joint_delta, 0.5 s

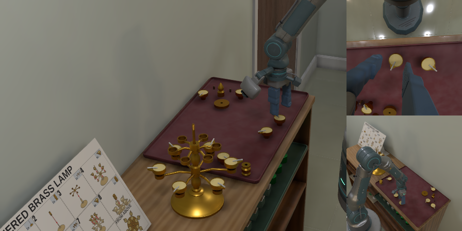R joints 24 16 132 0 31 17, 383 -157 924, 1 0 -100, 66 75 1, 52. Torso joints 165. Base. Camera 515 1593 1961, 11 -85 -51, -99 -9 -6

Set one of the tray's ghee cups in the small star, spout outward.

R501536512501452498500 B500500500
